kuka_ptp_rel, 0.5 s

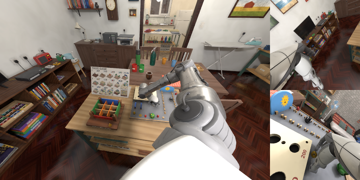R joints 47 76 -90 101 80 -84 -172, 407 -563 14, 0 0 -100, -86 -52 0, 19, tips 16 26 122, 18 75 123, 7 47 80, -11 43 71. L joints 119 129 -87 133 -86 84 -137, 353 419 492, -1 0 -100, -97 -26 1, 104, tips 9 10 133, 25 -112 135, 6 -113 135, -11 -113 131. Torso joints 794. Base. Head -42 42. Camera 115 -56 719, 55 -50 -67, -67 -74 0

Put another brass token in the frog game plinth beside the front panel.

R: GRIP(6.4)
R: SET_thumb({thumb_x 1.7, thumb_y 7.6, thumb_z 0.0})
R: SET_index({index_x 1.2, index_y -6.6, index_z 0.1})
L: PTP_REL {A1 -0.01, A2 -0.05, A3 -0.02, A4 -0.03, A5 -0.01, A6 -0.02, A7 0.01}
